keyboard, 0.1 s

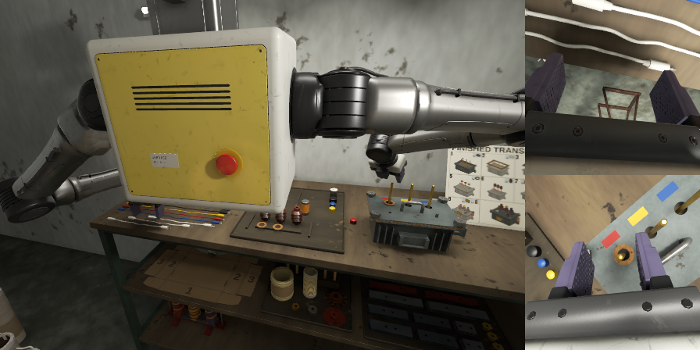R 421 355 818, 49 73 46, 69 0 -72, 47. L -462 513 886, 0 100 0, 98 0 -22, 94. Base. Camera 573, -1 38 92, 100 4 0

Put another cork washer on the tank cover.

R> a21 f6 w1 q2
